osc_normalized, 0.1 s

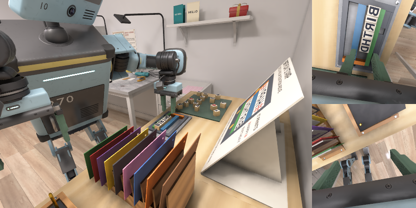R 406 -159 161, -1 0 -100, 0 -100 0, 110. L 366 298 69, 1 -1 -100, -98 -21 -1, 35. Base. Camera 785 -124 366, -70 59 -41, 67 74 -7

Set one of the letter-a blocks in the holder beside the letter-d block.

[0.000, 0.000, 0.000, 0.000, 0.000, 0.000, -1.00, -0.023, 0.110, 0.015, 0.000, -0.001, -0.092, 0.32, 0.000, 0.000, 0.000]
